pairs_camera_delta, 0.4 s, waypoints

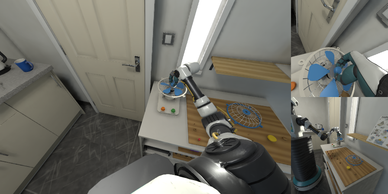R 207 -100 790, 0 67 74, -32 -70 64, 19, tips 15 29 124, 24 64 126, 7 64 126, -9 41 58, -21 41 52. Base. Head -26 47. Camera 705, 0 -67 -74

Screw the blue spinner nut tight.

position x=+0 y=+1 z=+0 rotation rx=+0.0 ry=+36.3 rz=+40.1 grip=-14 thumb thumb_x=+1 thumb_y=+17 thumb_z=-6 index index_x=-2 index_y=-11 index_z=-3 middle middle_x=+0 middle_y=-10 middle_z=-4 ring ring_x=-1 ring_y=+1 ring_z=-1 little little_x=+0 little_y=+0 little_z=+0 | base forward=+0 left=+0 turn_left=+0.0
